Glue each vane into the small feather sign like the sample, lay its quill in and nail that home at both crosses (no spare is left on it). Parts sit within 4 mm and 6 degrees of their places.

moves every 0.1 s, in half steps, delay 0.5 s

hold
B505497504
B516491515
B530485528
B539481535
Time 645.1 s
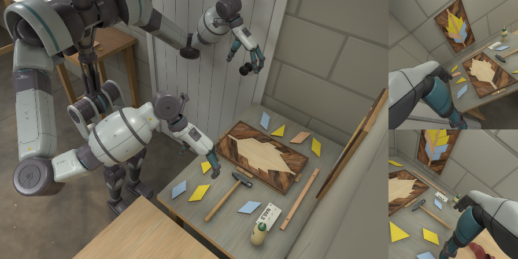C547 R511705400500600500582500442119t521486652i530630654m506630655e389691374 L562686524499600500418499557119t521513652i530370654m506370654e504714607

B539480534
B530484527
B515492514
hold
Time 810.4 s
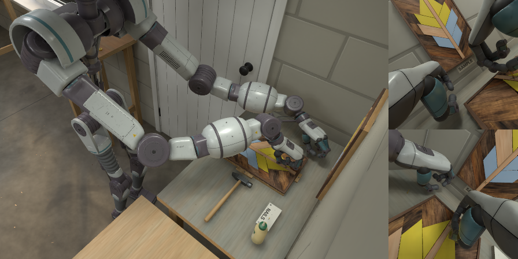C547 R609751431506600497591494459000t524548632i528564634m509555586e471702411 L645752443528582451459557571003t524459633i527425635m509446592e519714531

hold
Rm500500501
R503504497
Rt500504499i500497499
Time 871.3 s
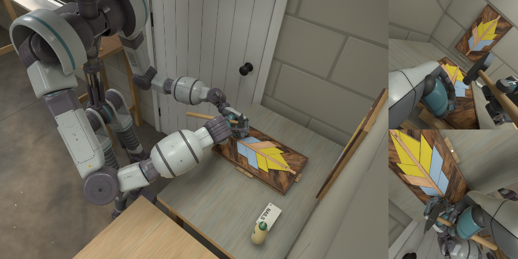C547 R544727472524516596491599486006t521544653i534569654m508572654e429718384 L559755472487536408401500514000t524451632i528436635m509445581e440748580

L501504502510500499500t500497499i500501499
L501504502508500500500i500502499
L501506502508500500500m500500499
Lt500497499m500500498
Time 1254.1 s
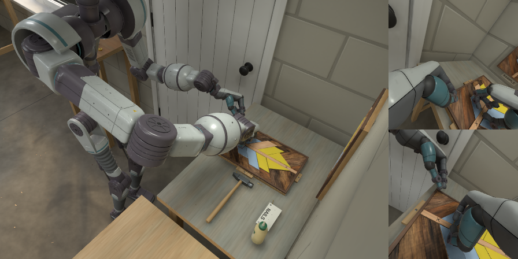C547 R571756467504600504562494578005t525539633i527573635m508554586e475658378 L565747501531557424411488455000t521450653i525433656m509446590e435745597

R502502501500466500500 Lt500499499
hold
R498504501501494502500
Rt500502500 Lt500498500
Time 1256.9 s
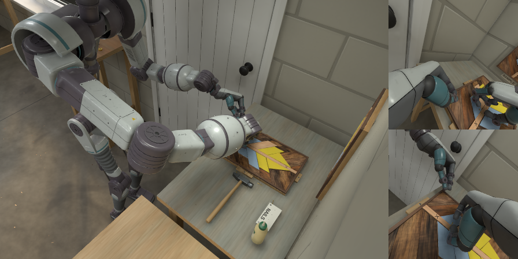C547 R572754467506600501555496584008t524538633i526577635m508554592e476655379 L565747501531557423411488455000t521450653i525433656m509446590e435745597

R502496501497536497500
R501498502497536497500
R501500502496536495500
R501500502496536495500
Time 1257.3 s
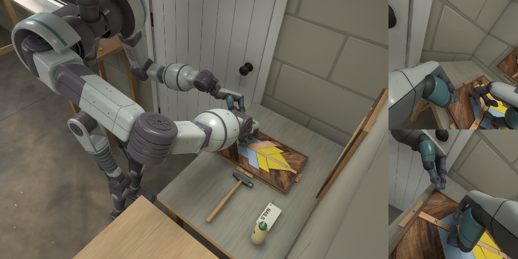C547 R572754468508600497574496568008t524538633i526578636m508554593e476653378 L565747501531557423411488455000t521450653i525433656m509446590e435745597

R501500502495536497500e503530516
R501500502495536497500 Li500503499
R501500504494534495500
R499504504495534497500
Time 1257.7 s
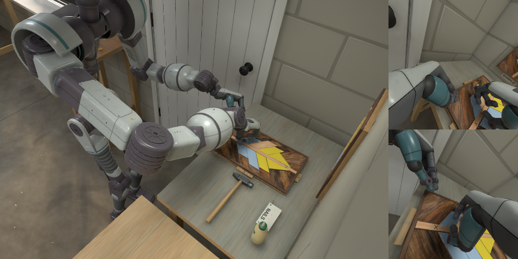C547 R572753468509599493589495546007t524538633i526578636m508554593e473663377 L565747501531557423411488455000t521450653i525433656m509446590e436745597

R501500502495536497500e514520527
R501502502495536497500
R499502502495536497500
R499504502495534497500
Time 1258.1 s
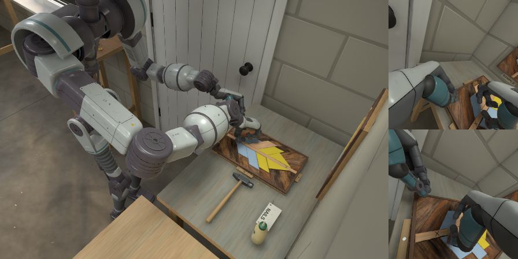C547 R572753468509599488598494521007t524538633i526578636m508554593e473669381 L565747501531557424411488455000t521450653i525433656m509446590e435745597

R499502502495532497500e518514534
R500502500496530499500
R501504502498520499500
R499510502498510501500
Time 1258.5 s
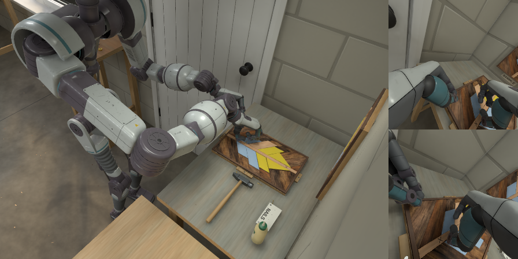C547 R572753468508598484599491495007t524538633i526578636m508554593e476674387 L565747501531557424411488455000t521450653i525433656m509446590e435745597

R500508500498504501500
R500502500
hold
hold
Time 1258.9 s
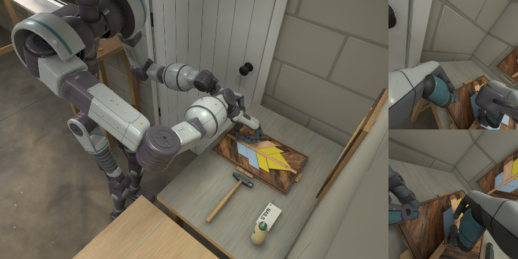C547 R572753468506598481596489473007t524538633i526578636m508554593e479677393 L565747501531557424411488455000t521450653i525433656m509446590e435745597

R497500497
R494500493 Li501502499
R496500493
hold
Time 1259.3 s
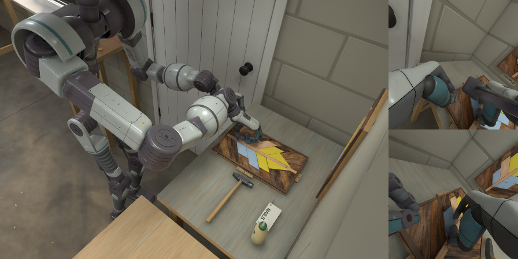C547 R572754468505598480595489470007t524538633i526578636m508554593e479678394 L565747501531557424411488455000t521450653i525433656m509446590e435745597

hold
hold
R499502502500510500500 L491500519
R499502502500520500500 L482500537
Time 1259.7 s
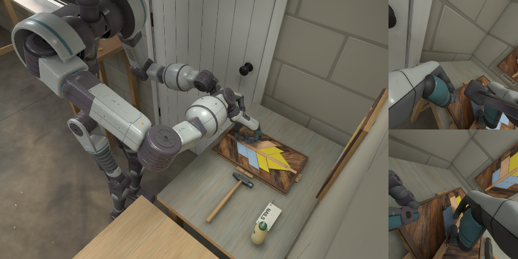C547 R571754467505598480595489471007t524538633i526578636m508554593e478678393 L565747501531557423411488455000t521450653i525433655m509446590e435745597

R499500502500526500500e515510529 L477500542
R501498502498532501500 L481500535
R501500502498534501500 L489500520
R501504502500534500500
R501502502500534500500e516512539
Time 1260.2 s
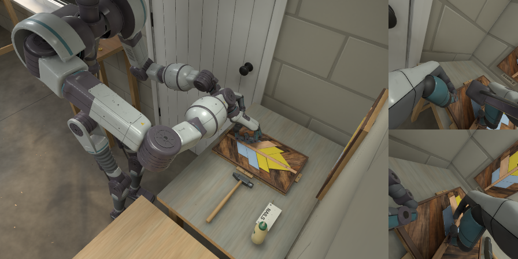C547 R571755467504598480593489466007t524538633i526578636m508554593e479680395 L563747503531557424411488455000t521450653i525433655m509446590e433743601

R501500502498532501500
R501500502498526501500
R499500502498518501500 Li500503500
hold
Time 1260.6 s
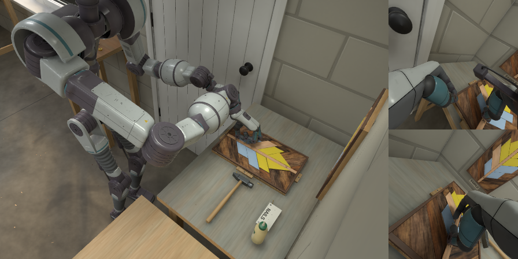C547 R571754468499598479583489445007t524538633i526578636m508554593e482683402 L560747509531556423411488455000t521450653i525433655m509446590e429741605

R499500498500502500500
Lt500497500i500504499
hold
Li500503499
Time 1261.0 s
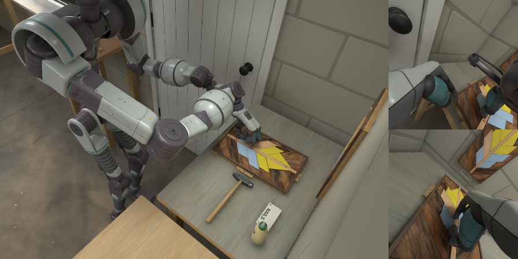C547 R571755468495598480569489429007t524538633i526578636m508554593e484685409 L560747509531557424411488455000t521450653i525433655m509446590e429741605

Lt500498499i500502499m500500501
Lt500499499i500501500m500500502
hold
hold
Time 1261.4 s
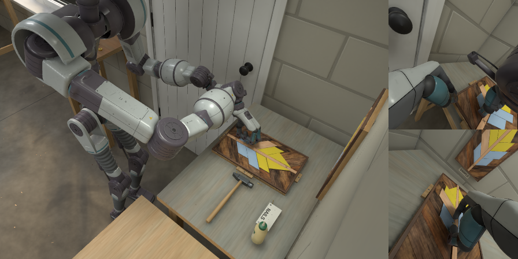C547 R570755468494598480568489427007t524538633i526578636m508554593e484685409 L560747509531557424411488455000t521450654i525433656m509446590e429741605

hold
Lt500497499
hold
hold
hold
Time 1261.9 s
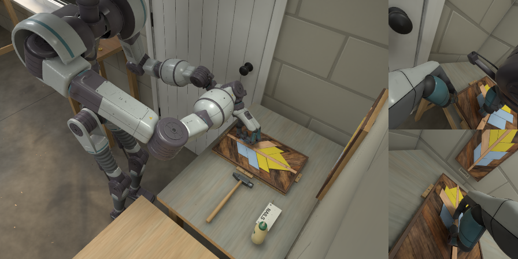C547 R570755468494598480568489427007t524538633i526578636m508554593e484685409 L560747509531557424411488455000t521451653i525434655m508446592e429741605

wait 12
R502502499500514500500
R504502499498528501500
R504502501498532501500
R505502503500530500500
R501502502500520500500
R500500500
hold
hold
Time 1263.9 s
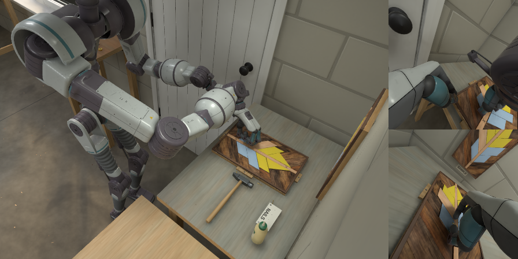C547 R571755468492598481558489419007t524538633i526578636m508554593e485687415 L560747509531557424411488455000t521451653i525434655m508446592e429741605

hold
hold
hold
hold
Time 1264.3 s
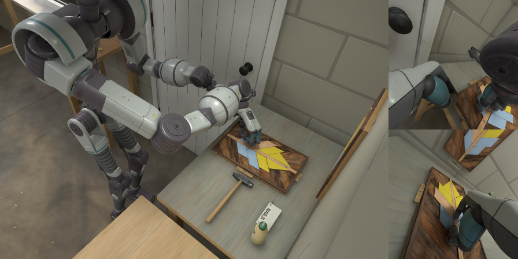C547 R571755468490598482548489413007t524538633i526578636m508554593e486689418 L560747509531557424411488455000t521451653i525434655m508446592e429741605

hold
hold
hold
hold
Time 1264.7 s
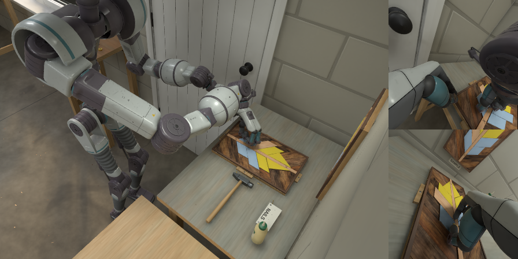C547 R571755468490598482548489413007t524538633i526578636m508554593e486689418 L560747509531557424411488455000t521451653i525434655m508446592e429741605

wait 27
Lt500498499
hold
hold
hold
Lm500500499
hold
hold
R499504498
R499506498 Lt501497500
hold
hold
Lt500498499
Lm500500501
Rt501500501
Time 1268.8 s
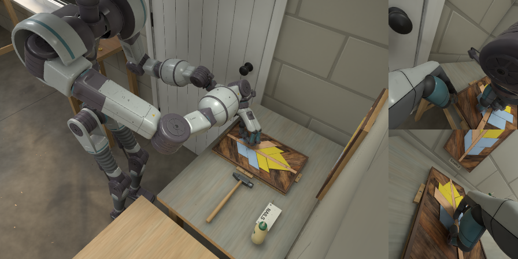C547 R571755468490598482548489413007t524538633i526578636m508554593e486689418 L560747509531557424411488455000t521451654i525434655m509446591e429741605

Lt500497499
hold
hold
Rt500499502 Lm500500499
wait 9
Rt501498501 Li500501500
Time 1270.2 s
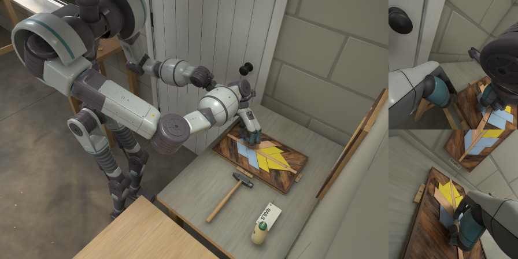C547 R571755468490598482548489413007t524539633i526578636m508554593e486689418 L560747509531557424411488455000t521451653i525434656m509446591e429741605

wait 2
R499506498
hold
Lt501497499m500500499
R499506498t500498501 Li501502499
hold
Lt500497500
Rt500500501i500498500
Rt500504500i501495500
Ri501495500
R499504498t500504500i500495500
Rt500503500i500495500e502494501
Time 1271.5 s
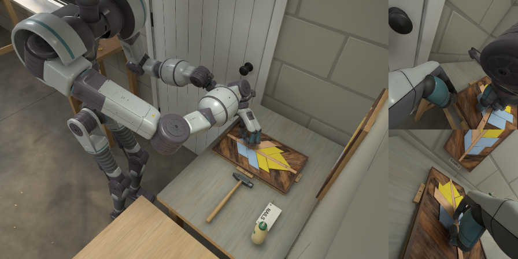C547 R571755468490598482548489413007t524538633i526578636m508554593e486689418 L560747509531557424411488455000t521450653i525433655m509446590e429741605

Ri500495500
R500504500t500503500i501495500
Rt500504500i501495500
hold
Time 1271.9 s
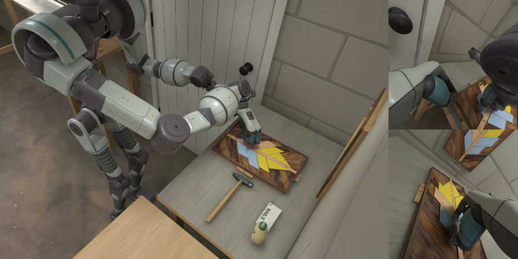C547 R571755468490598482548489413002t524541633i527574635m508554593e486689418 L560747509531557424411488455000t521450653i525433655m509446590e429741605

Rt500504500
Rt500504500
Rt500501500
Rt500501499i500499500m500500499
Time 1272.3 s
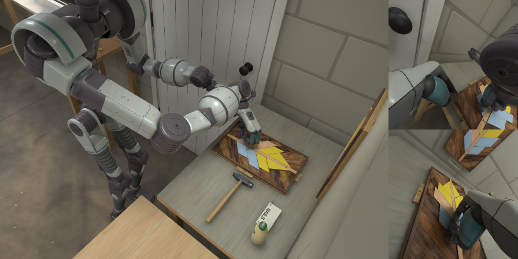C547 R571755468490598482548489413000t524545633i528568635m508554593e486688418 L560747509531557424411488455000t521450653i525433655m509446590e429741605

Rt500502498i500497499m500499496
hold
Rm500500496
Rm500500496
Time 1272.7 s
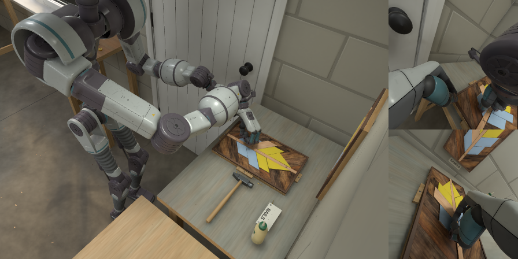C547 R571755468490598482548489413000t524548634i528566635m508554593e486688418 L560747509531557424411488455000t521450653i525433655m509446590e429741605

Rm500500496
Rm500500496
hold
Rt501503499m500500497
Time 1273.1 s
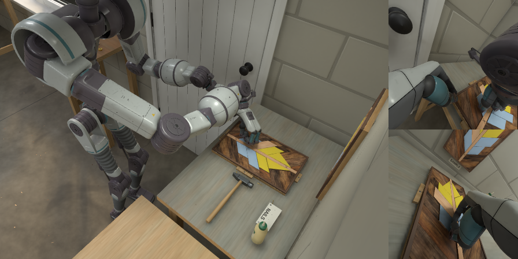C547 R571755468490598482548489413000t524547633i528565635m509553589e486688418 L560747509531557424411488455000t521450653i525433655m509446590e429741605

hold
R500500500m500501498
R500496500
R500490500
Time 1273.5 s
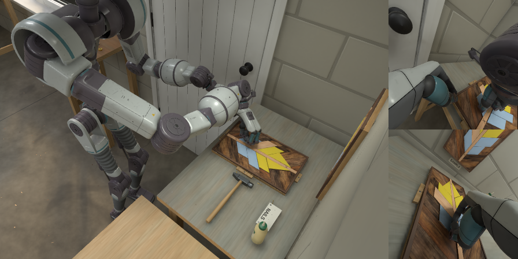C547 R571755468490598482548489413000t524547633i528565635m509554584e486688418 L560747509531557424411488455000t521450653i525433655m509446590e429741605

R500486500
R500482500
R500480500
R500474500 L500502500
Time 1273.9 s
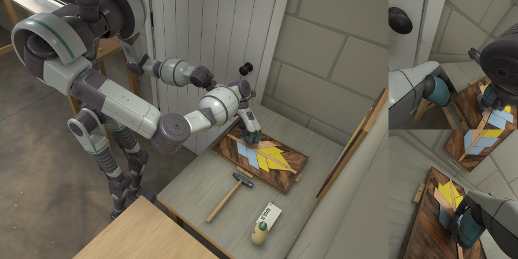C547 R571755468490598482548489413000t524547633i528565635m509554582e486688418 L560747509531557424411488455000t521450653i525433655m509446590e429741605

R500472500
R500482500
hold
hold
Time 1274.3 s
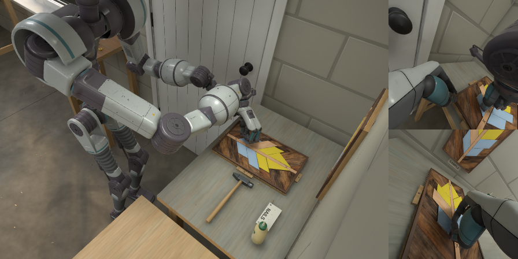C547 R571752468490598482548489413000t524547633i528565635m509555581e486686417 L560747509531556423411488455000t521450653i525433655m509446590e429741605

hold
R496498499507494496500 Li500504499
R489496499514488492500t500502499e479502452 Lm500500499
R484494496522484489500m500500501e468504434 Lm500500498
